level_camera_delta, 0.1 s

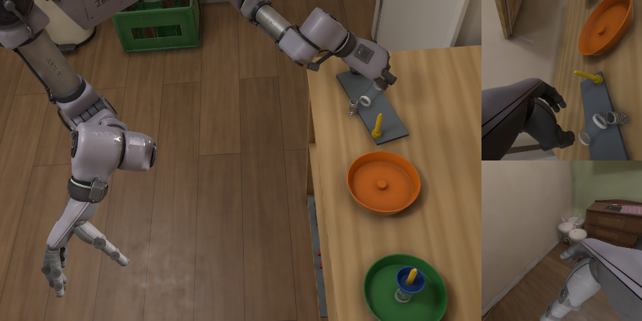R -328 839 353, 31 78 -54, -93 13 -34, 96, tips 15 -12 123, 26 105 124, 5 106 125, -16 106 122, -40 102 103. L 253 1017 927, 36 86 37, -75 3 66, 46, tips 15 -16 124, 23 -77 125, 5 -77 125, -11 -40 66, -27 -38 60. Base. Camera 1132, -7 82 56, 100 8 0

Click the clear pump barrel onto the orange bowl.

L499510500500500500500t500500500i500500500m500500500r500500501l500500500 B500500500
